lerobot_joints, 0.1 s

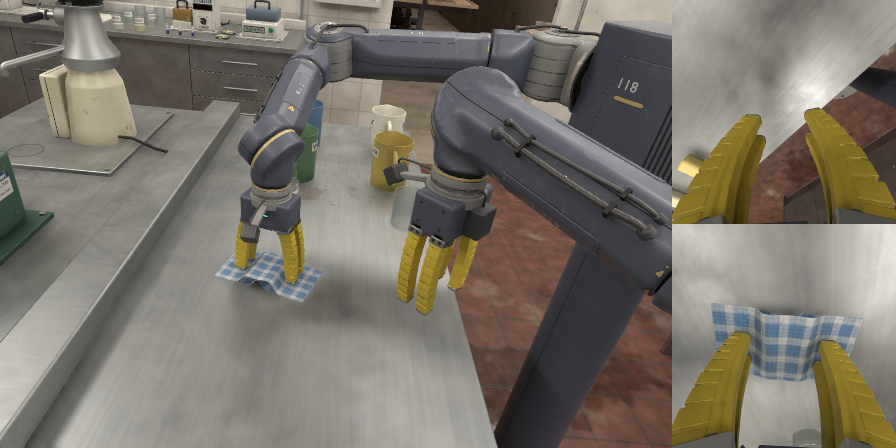R joints 86 46 -102 95 -121 90 -16, 611 -301 13, 0 0 -100, 62 -78 0, 77. L joints 86 17 -80 105 -135 124 148, 520 0 155, 0 0 -100, -97 -23 0, 51. Camera 909 320 542, -49 -70 -53, -84 53 9
{"right_j1.pos": 86.4, "right_j2.pos": 46.0, "right_j3.pos": -101.7, "right_j4.pos": 94.9, "right_j5.pos": -120.6, "right_j6.pos": 90.3, "right_j7.pos": -15.6, "right_grip.pos": 70, "left_j1.pos": 85.6, "left_j2.pos": 17.0, "left_j3.pos": -79.9, "left_j4.pos": 104.8, "left_j5.pos": -134.9, "left_j6.pos": 123.9, "left_j7.pos": 147.7, "left_grip.pos": 46}

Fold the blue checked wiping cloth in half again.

{"right_j1.pos": 86.0, "right_j2.pos": 45.6, "right_j3.pos": -102.0, "right_j4.pos": 94.2, "right_j5.pos": -120.6, "right_j6.pos": 90.3, "right_j7.pos": -15.9, "right_grip.pos": 69, "left_j1.pos": 85.6, "left_j2.pos": 17.0, "left_j3.pos": -79.9, "left_j4.pos": 104.8, "left_j5.pos": -134.9, "left_j6.pos": 123.9, "left_j7.pos": 147.7, "left_grip.pos": 45}
